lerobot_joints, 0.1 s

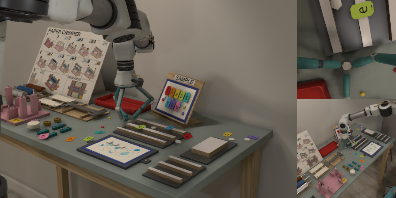R joints 78 -15 -116 23 -77 70 79, 632 151 -10, 4 -3 -100, -77 64 -5, 25, tips 0 -19 167, 17 9 167, -16 10 167. Torso joints 453. Base. Camera -344 -830 510, 71 64 -29, 67 -74 0
{"j1.pos": 77.6, "j2.pos": -15.3, "j3.pos": -116.1, "j4.pos": 22.6, "j5.pos": -76.7, "j6.pos": 69.6, "j7.pos": 78.9, "grip.pos": 14, "thumb_x.pos": 0.0, "thumb_y.pos": -18.7, "thumb_z.pos": 167.0, "index_x.pos": 16.5, "index_y.pos": 9.4, "index_z.pos": 167.2, "middle_x.pos": -16.3, "middle_y.pos": 9.7, "middle_z.pos": 167.1, "t1.pos": 452.6, "forward.pos": 0.0, "left.pos": 0.0, "turn_left.pos": 0.0}

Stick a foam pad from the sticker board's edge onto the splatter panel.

{"j1.pos": 76.2, "j2.pos": -16.2, "j3.pos": -116.3, "j4.pos": 20.2, "j5.pos": -76.9, "j6.pos": 69.0, "j7.pos": 77.7, "grip.pos": 14, "thumb_x.pos": 0.0, "thumb_y.pos": -18.9, "thumb_z.pos": 167.1, "index_x.pos": 16.7, "index_y.pos": 9.5, "index_z.pos": 167.0, "middle_x.pos": -16.5, "middle_y.pos": 9.9, "middle_z.pos": 167.2, "t1.pos": 452.7, "forward.pos": 0.0, "left.pos": 0.0, "turn_left.pos": 0.0}
